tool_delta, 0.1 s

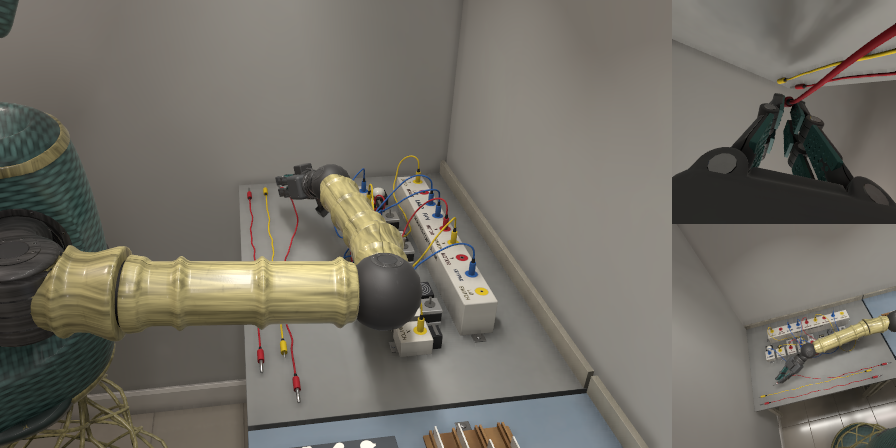R -120 720 1415, -50 41 77, -84 0 -54, 12. Base. Camera 810, 0 51 86, 100 -1 0

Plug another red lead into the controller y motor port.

R484490464482508492488 B500500500
